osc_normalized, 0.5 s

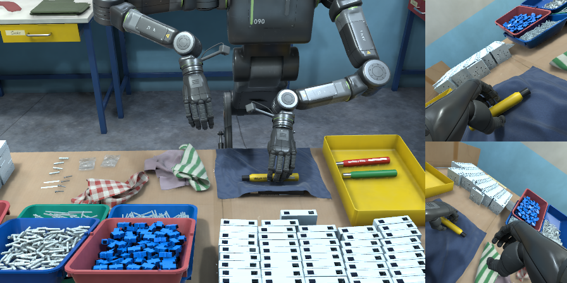R 444 -222 172, 4 14 -99, 99 9 5, 30, tips 15 24 124, 21 69 125, 4 69 125, -13 70 121, -28 72 109. L 503 -40 22, 25 -16 -96, -96 5 -26, 30, tips 15 -24 125, 22 -69 126, 4 -69 125, -13 -69 121, -28 -68 109. Base. Camera 1562 -225 808, -85 1 -53, 2 100 -1

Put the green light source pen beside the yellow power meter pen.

[0.000, 0.000, 0.000, 0.000, 0.000, 0.000, 0.37, 0.000, 0.000, 0.000, 0.000, 0.000, 0.000, 0.000, 0.000, 0.000, 0.000, 0.000, 0.000, 0.000, 0.000, 0.000, -0.014, 0.001, 0.056, 0.000, 0.000, 0.000, 0.36, 0.000, -0.002, -0.006, -0.006, 0.006, -0.006, 0.000, -0.007, 0.000, 0.000, -0.006, 0.000, 0.000, 0.000, 0.000, 0.000, 0.000, 0.000]
